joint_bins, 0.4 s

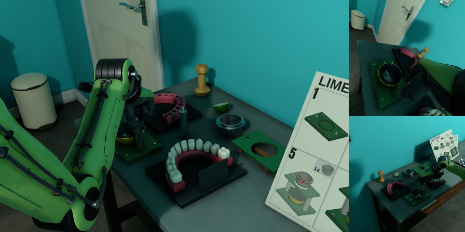R joints 22 3 95 -80 5, 598 -185 88, 1 0 -100, 100 -8 1, 8, tips 16 30 124, 16 61 125, 7 44 70, -10 41 61. Torso joints 759. Base. Camera -161 -483 589, 83 22 -51, 22 -97 -7

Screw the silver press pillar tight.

128 128 128 128 128 26 118 129 128 137 127 128 128 128 128 128 128 128 128 128 128 128
